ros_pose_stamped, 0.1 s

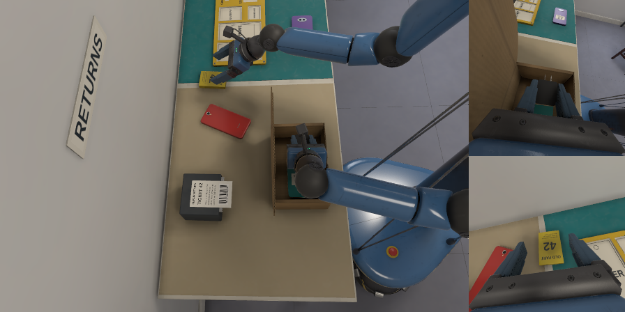R 604 -490 76, 75 -22 -63, -28 -96 0, 84. L 429 -157 112, -18 -72 -67, -97 25 0, 37. Base. Camera 632 231 1038, -1 -39 -92, -97 23 -8
right_pose: {position: {x: 0.6037, y: -0.4904, z: 0.0764}, orientation: {x: 0.893, y: -0.128, z: 0.427, w: 0.064}}
right_gripper: {position: 0.0844}
left_pose: {position: {x: 0.4289, y: -0.1568, z: 0.1120}, orientation: {x: 0.560, y: -0.722, z: 0.250, w: 0.321}}
left_gripper: {position: 0.0372}
base: {forward: 0.0000, left: 0.0000, turn_left: 0.000}

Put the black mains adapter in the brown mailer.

right_pose: {position: {x: 0.6209, y: -0.4988, z: 0.0659}, orientation: {x: 0.886, y: -0.154, z: 0.431, w: 0.077}}
left_pose: {position: {x: 0.4291, y: -0.1566, z: 0.1122}, orientation: {x: 0.560, y: -0.722, z: 0.250, w: 0.321}}
left_gripper: {position: 0.0000}
base: {forward: 0.0001, left: 0.0000, turn_left: 0.000}
